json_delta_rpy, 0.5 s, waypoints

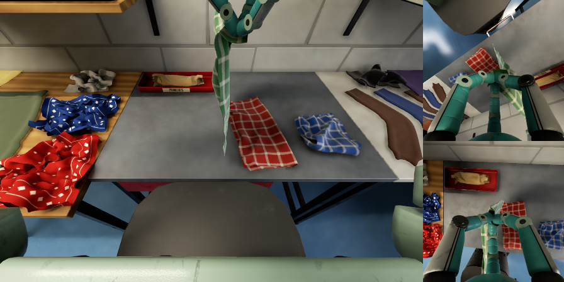R 605 -37 1133, 39 12 -91, -38 -88 -28, 1, tips 0 -10 144, 5 3 142, -9 4 143. L 352 -39 1133, -1 0 -100, 4 100 0, 0, tips 0 8 142, 4 -2 141, -11 -2 142. Base. Head 0 52. Camera 101 0 1204, 62 0 -79, 0 -100 0

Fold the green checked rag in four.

{"right": {"position": {"x": 1.3, "y": 0.2, "z": 0.5}, "rotation": {"roll": 0.2, "pitch": -0.4, "yaw": -0.4}, "grip": 0.13, "thumb": {"thumb_x": 0.0, "thumb_y": 20.7, "thumb_z": -13.2}, "index": {"index_x": -22.9, "index_y": -13.9, "index_z": -20.2}, "middle": {"middle_x": 26.0, "middle_y": -13.4, "middle_z": -20.1}}, "left": {"position": {"x": -1.3, "y": 0.7, "z": 0.3}, "rotation": {"roll": 0.0, "pitch": 0.1, "yaw": -0.2}, "grip": 0.12, "thumb": {"thumb_x": 0.0, "thumb_y": -17.7, "thumb_z": -12.1}, "index": {"index_x": -21.9, "index_y": 11.3, "index_z": -18.7}, "middle": {"middle_x": 27.6, "middle_y": 12.2, "middle_z": -20.2}}}
